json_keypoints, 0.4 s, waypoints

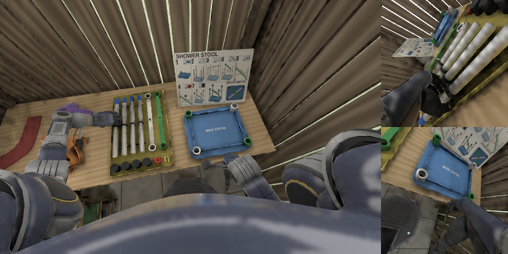R 167 -168 927, -40 2 -92, 88 -26 -39, 96, tips 15 -12 123, 21 106 124, 4 106 125, -13 107 122, -28 104 102. L 514 376 832, 35 -7 -93, -9 99 -11, 28, tips 15 -26 124, 21 -68 125, 4 -68 125, -12 -69 122, -28 -71 109. Base. Head -6 64. Camera 94 -5 1565, 44 -5 -90, -11 -99 0
{"right": {"points": [214.8, -170.0, 1036.7, 115.7, -153.1, 949.1, 218.3, -183.1, 904.1], "thumb": [14.9, -12.0, 123.1], "index": [21.1, 105.6, 124.2], "middle": [3.9, 106.3, 125.3], "ring": [-12.5, 106.7, 121.6], "little": [-28.1, 104.4, 102.2]}, "left": {"points": [472.1, 384.8, 944.0, 512.2, 399.9, 829.4, 516.4, 352.6, 834.7], "thumb": [15.0, -25.6, 124.3], "index": [21.0, -68.4, 125.2], "middle": [4.1, -68.4, 125.2], "ring": [-12.4, -69.1, 121.6], "little": [-27.5, -71.1, 109.2]}, "base": [0.0, 0.0, 0.000], "head": [-0.108, 1.116]}

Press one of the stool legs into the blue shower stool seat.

{"right": {"points": [214.8, -169.9, 1036.7, 115.8, -153.0, 949.1, 218.5, -183.0, 904.1]}, "left": {"points": [471.9, 384.6, 943.6, 512.5, 394.8, 829.6, 515.8, 357.5, 833.7], "thumb": [15.0, -30.6, 124.3], "index": [20.9, -62.7, 125.2], "middle": [4.1, -63.4, 125.2], "ring": [-12.4, -64.1, 121.6], "little": [-27.5, -66.1, 109.1]}, "head": [-0.106, 1.114]}
